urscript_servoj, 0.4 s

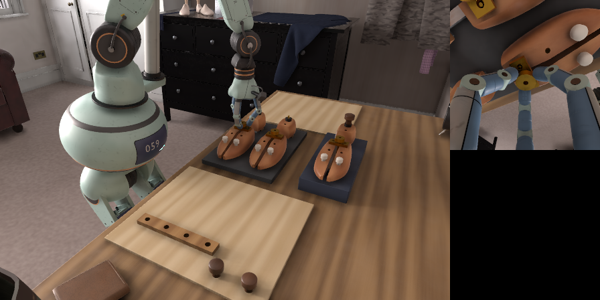R joints -32 22 132 -12 19 -170, 283 191 91, 0 0 -100, -85 -53 0, 24, tips 0 -19 147, 18 10 147, -18 10 147. Torso joints 281. Base. Camera 701 -684 538, -42 76 -49, 88 48 0
servoj([-0.5570, 0.3898, 2.3092, -0.2022, 0.3378, -2.9610])
rq_move(212)
set_thumb([0.000, -0.019, 0.147])
set_index([0.018, 0.010, 0.147])
set_middle([-0.018, 0.010, 0.147])
set_torso([0.281])
set_base([0.000, 0.000, 0.0000])

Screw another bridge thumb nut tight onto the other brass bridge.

servoj([-0.5569, 0.3916, 2.3095, -0.2032, 0.3361, -2.9251])
rq_move(244)
set_thumb([0.000, -0.012, 0.144])
set_index([0.008, 0.005, 0.143])
set_middle([-0.007, 0.004, 0.142])
